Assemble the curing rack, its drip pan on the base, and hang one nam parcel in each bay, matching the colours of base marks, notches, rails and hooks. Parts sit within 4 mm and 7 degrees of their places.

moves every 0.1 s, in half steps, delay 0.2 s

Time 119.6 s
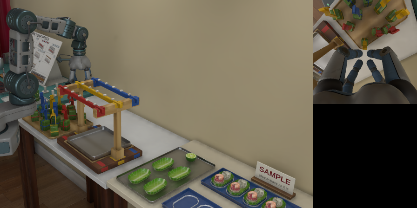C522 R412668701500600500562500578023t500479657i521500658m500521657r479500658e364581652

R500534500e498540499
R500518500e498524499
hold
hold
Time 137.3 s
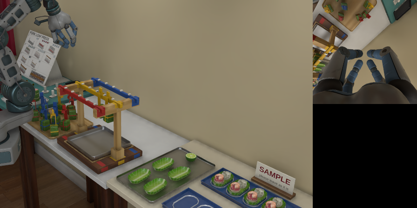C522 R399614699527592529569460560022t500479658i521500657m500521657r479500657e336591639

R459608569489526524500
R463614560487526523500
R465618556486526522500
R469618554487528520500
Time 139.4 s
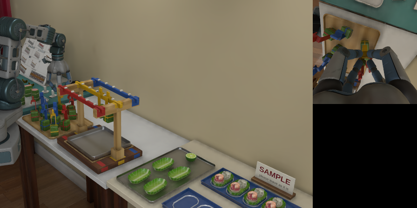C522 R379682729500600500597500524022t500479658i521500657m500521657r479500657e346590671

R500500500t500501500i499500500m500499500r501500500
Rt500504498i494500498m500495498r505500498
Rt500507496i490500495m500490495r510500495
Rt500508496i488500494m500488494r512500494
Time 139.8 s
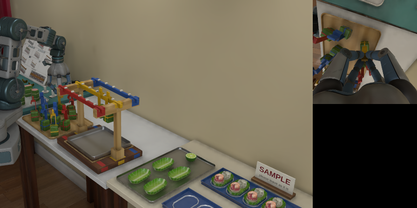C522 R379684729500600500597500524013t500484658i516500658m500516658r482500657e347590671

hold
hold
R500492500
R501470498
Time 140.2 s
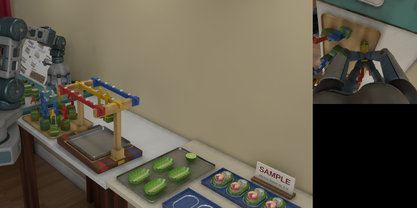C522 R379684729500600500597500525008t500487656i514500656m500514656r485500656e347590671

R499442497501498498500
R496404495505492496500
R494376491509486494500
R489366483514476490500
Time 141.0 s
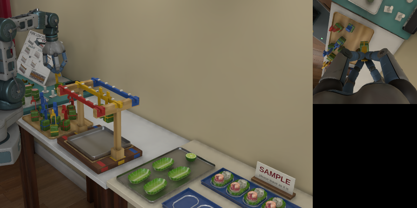C522 R377647725508599513590487542008t500487656i514500656m500514656r485500656e337589651

R504386431511468479500
R518400414503468481500
R526420405493470481500
R538448395485472483500e500512474
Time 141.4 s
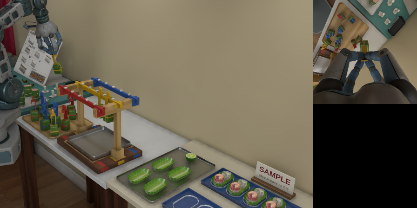C522 R378621713517595527575470559008t500487656i514500656m500514656r485500656e328590643

R541470386479472484500e505514470
R542488382478470486500e505518467
R542498382478470486500
R542500382478472486500
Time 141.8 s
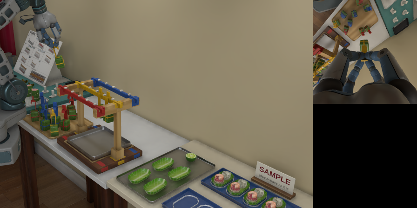C522 R386611691524594522556468576008t500487656i514500656m500514656r485500656e328594636

R543500380477472487500
R545502381476472489500
R551502385476472489500
R564502391477472492500
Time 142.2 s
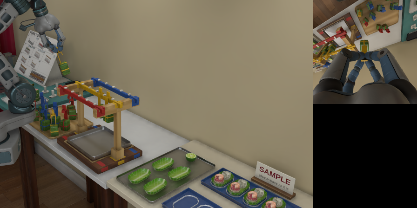C522 R395611666530594514535475590008t500487656i514500656m500514656r485500656e330598628

R574504398474472495500
R579512408475472498500
R577524423479476503500
R573544447488486518500
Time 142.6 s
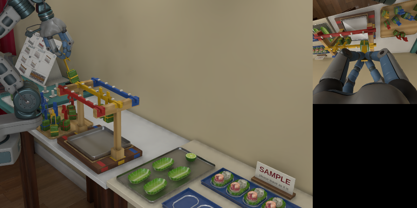C522 R410611644533594506514489598008t500487656i514500656m500514656r485500656e338597621

R566564472495496533500e574470496
R559580491498500539500
R546580499500500536500
R529570500500500526500
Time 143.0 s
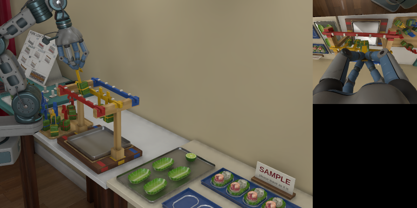C522 R424622635517599501506498600008t500487656i514500656m500514656r485500656e353591620

R516552498498500513500
R504526501
hold
hold
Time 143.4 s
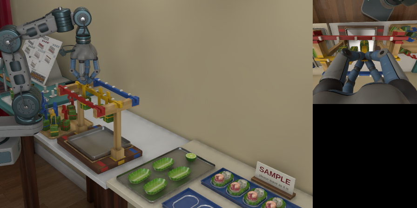C522 R429636635500600500506500600008t500487656i514500656m500514656r485500656e361589620

Rt500504499i490501495m500490495r510501495
R502498504
R509498508500504500500
R518500517500506500500
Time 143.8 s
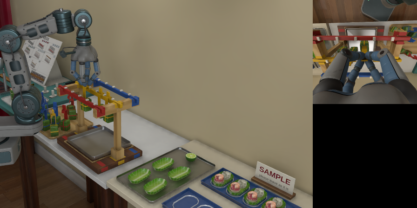C522 R429636635500600500506500600008t500487656i514500656m500514656r485500656e361589620

R527502525500508500500
R530506527500508500500
R522514521500506500500
R513522513t500503498i494500497m500493497r507500497
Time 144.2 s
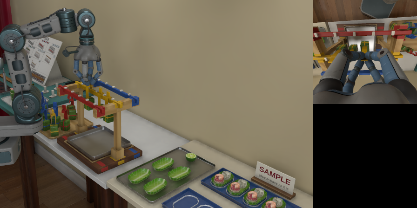C522 R433636638500600500510500600008t500487657i514500656m500514656r485500656e365589622

R506524506t500501499i498500499m500498499r502500499
R502520501t500498500i502500500m500502500r498500500
R500510500t500496500i504500500m500504500r496500500
Rt500495500i504500500m500504500r496500500
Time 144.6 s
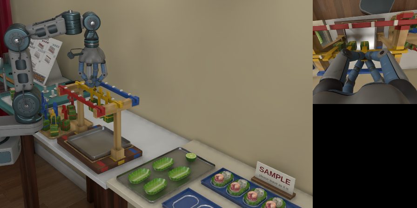C522 R436641642500600500512500599009t500486657i514500657m500514657r484500656e367588624

hold
Rt500497500i503500500m500503500r499500500
R500494500
R500474500t500498501i502500501m500502501r499500501
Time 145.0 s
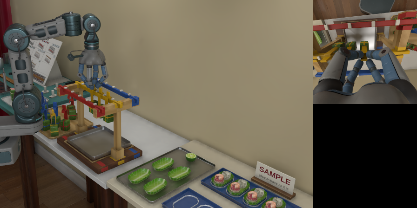C522 R436641642500600500512500599018t500481657i518500657m500518657r480500657e367588624

R497450501502502497500m500502501
R491430503505506482500
R475424510505510470500i501500500
R446436524510512466500
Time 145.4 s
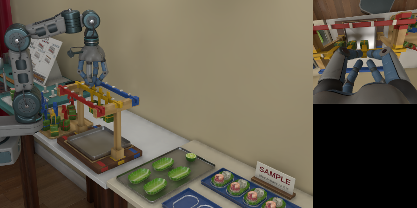C522 R436636642501600500513500599022t500479657i520500657m500520657r479500657e368588624

R420456541515514469500
R399478551519516474500
R387500555522516481500
R390526555524514485500
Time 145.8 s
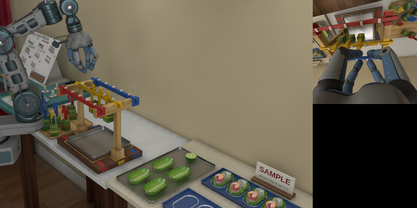C522 R426623647524597508520487597023t500479658i521500657m500521658r479500658e349592622

R401546550520514494500
R417562546505516515500
R431572543491514532500
R443582536485514541500
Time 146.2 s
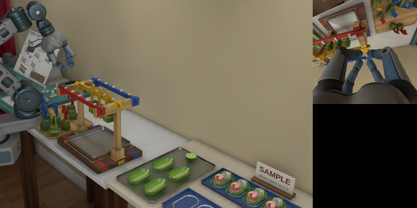C522 R401628658536591520530469590023t500479658i521500657m500521658r479500658e322607619

R450590529484514542500
R456596526485514538500
R466604523486512532500
R478616512
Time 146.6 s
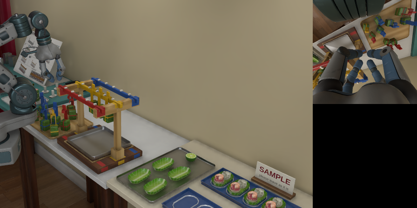C522 R389644664514599507544487589023t500479658i521500657m500521658r479500658e320603627

R492614502497502505500
R501580496500500500500
R506548499e484492542
R505532496e469484573
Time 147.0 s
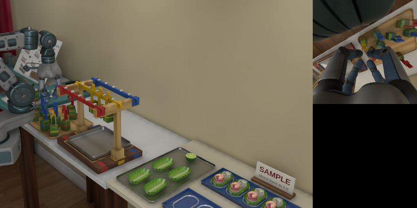C522 R383670667499600499551501586023t500479658i521500657m500521658r479500658e323600629

Re478488552
R499504497
hold
hold
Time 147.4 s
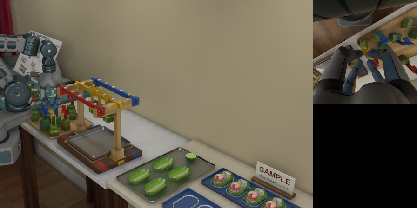C522 R384676667500600500550500586023t500479658i521500657m500521658r479500658e319598638

hold
hold
hold
hold
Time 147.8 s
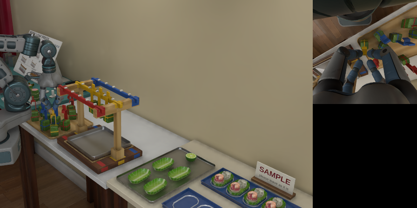C522 R384676666500600500550500586023t500479658i521500657m500521658r479500658e319598638

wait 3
R502516501e498488532
R503532499e498476558
R500538500e502474556
R499532497t500505500i495500500m500495500r505500500e504480538
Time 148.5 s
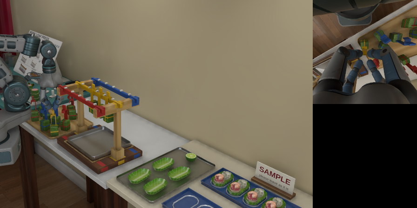C522 R384677666500600500550500586023t500479658i521500657m500521658r479500658e319597641

R499518497e503488521
R500506500t500505500m500495500r505500500e501494510
Rt500502499i498500499m500497499r503500499e499498504
Rt500505498i493500497m500493497r507500497
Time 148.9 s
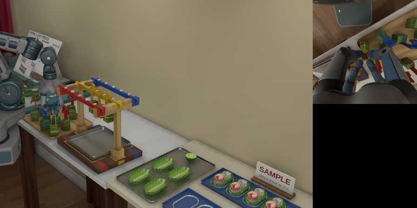C522 R384684666500600500550500586015t500483658i518500657m500517658r482500658e319592650

Rt500508496i489500495m500489494r512500494
R500500500i488500494m500488494r512500494
Ri490500495
Rm500490495
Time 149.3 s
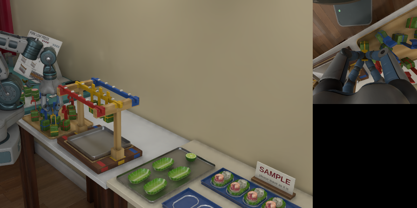C522 R384684666500600500550500586009t500486657i515500656m500514656r485500657e319592650

R500496500
R498476499
R497450501e480500508
R497414505
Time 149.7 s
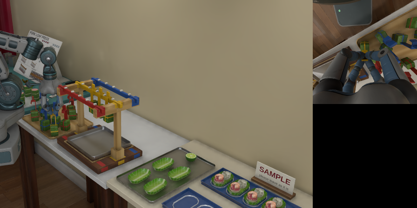C522 R384683666500600500550500586009t500486656i515500656m500514656r486500657e318593650

R495386508500502500500
R494382506500510500500
R495390504500522500500
R496404502501544498500
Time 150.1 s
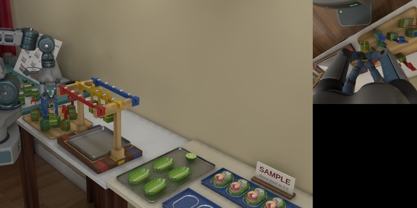C522 R384667667501600500551499586009t500486656i515500656m500514656r486500657e313593650

R494418498502564497500
R492424497503574495500
R494424498504576493500
R492424497507574493500
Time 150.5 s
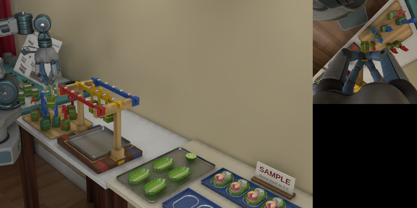C522 R382646667503600501574497567009t500486656i515500656m500514656r486500657e311594650

R492424497507574493500
R492426497510574492500
R496428495510574492500
R506430487512574493500
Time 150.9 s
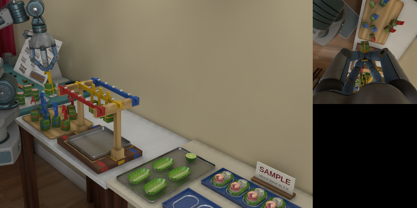C522 R380627667510599502599490511009t500486656i515500656m500514656r486500657e310593652

R519436479513574494500
R538450472511574498500
R552466467507574500500
R562484464507574500500
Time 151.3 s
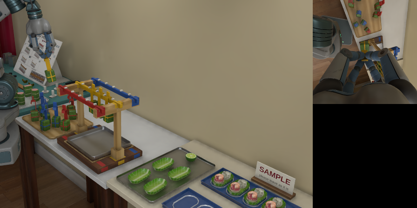C522 R383613664517599504589487457008t500486656i515500656m500514656r486500657e316591654

R563496462507574500500
R563500462507572500500
R566500462508572498500
R566504462508574498500
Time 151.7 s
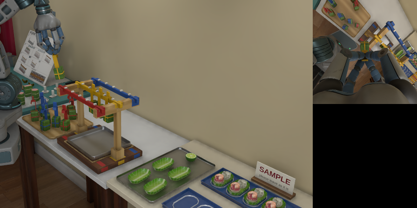C522 R396610657517599500553491416008t500486656i515500656m500514656r486500657e329589656

R563512462508570498500
R562530464505554503500
R561550468503534509500
R552582479505516518500
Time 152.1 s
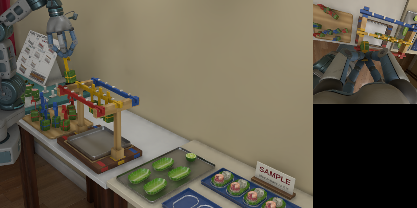C522 R410612649516599498505497400008t500486656i515500656m500514656r486500657e342588655

R537604491506504520500
R518592498505500515500
R507562500502498508500
R502530501
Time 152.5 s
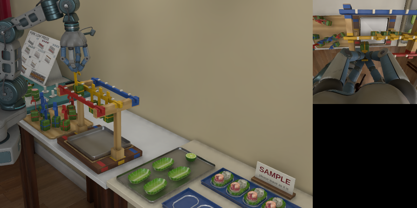C522 R420630645502600499493500400009t500486656i515500656m500514656r486500657e351589654

R500510500
hold
hold
R508498505500502500500
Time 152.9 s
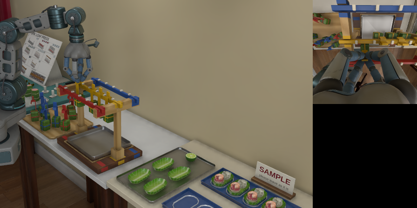C522 R420636646500600500494500400009t500486656i515500656m500514656r486500657e351589654

R517498514
R528500523500502500500
R533504526
R526512519500502500500
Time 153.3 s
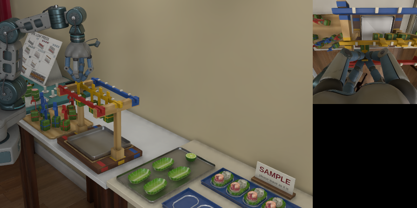C522 R422636647500600500493500400009t500486656i515500656m500514656r486500657e352589654

R517522511t500504498i492500496m500493497r508500496
R506524506t500501499i497500499m500498499r503500499
R501522503t500499500i501500500m500501500r499500500
R500512500t500497500i503500500m500503500r497500500
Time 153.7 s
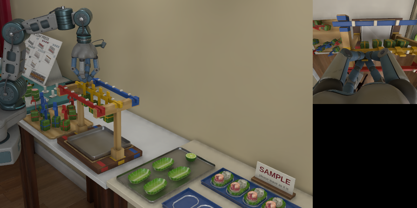C522 R427639651500600499492499400009t500486656i515500656m500514656r485500657e357590654

Rt500496500i504500500m500504500r496500500
hold
hold
R500476500t500498500i502500500m500502500r498500500
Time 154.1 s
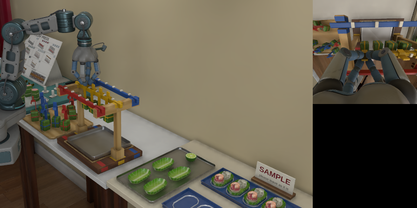C522 R427641652500600500492500400016t500482657i518500656m500517657r482500657e356590654

R499452502501500498500m500502500r498500500
R490428508500500488500t500498501i502500501
R475416520500498481500m500502501
R444428545502488479500
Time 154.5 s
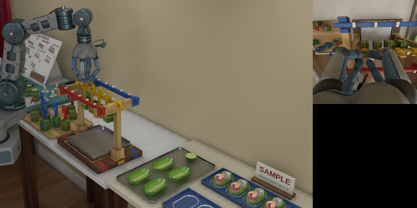C522 R427636652501600500492500400020t500480657i520500657m500519657r480500657e357589654

R419456569503476481500
R403484582502468482500
R401508586503462485500
R412540579501460491500e395506489
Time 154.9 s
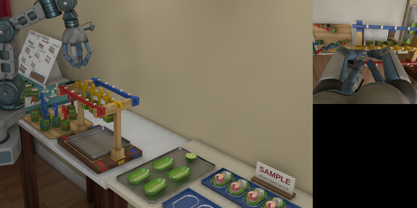C522 R414622663517599503504503400023t500479658i521500658m500521658r479500657e335588656

R423566569498462496500
R433588559492462504500
R448604547488460514500
R459614540487460520500e530516443
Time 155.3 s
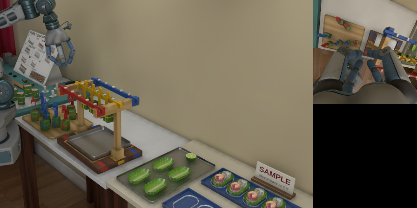C522 R395632679521597508533501405023t500479658i521500658m500521658r479500657e318591649

R463620535489460521500e536508466
R463620531491464521500
R467618529493468517500
R480596520497480512500
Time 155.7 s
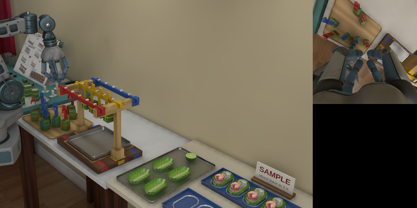C522 R385657686507600502559497419023t500479658i521500658m500521658r479500657e324592642

R492568509
R499536502
hold
hold
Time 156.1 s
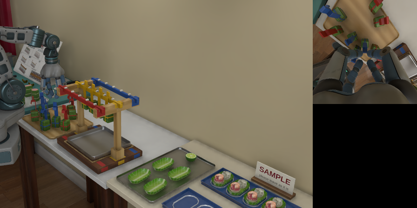C522 R381675689500600499568499427023t500479658i521500658m500521658r479500657e329590645

hold
hold
hold
R500516500
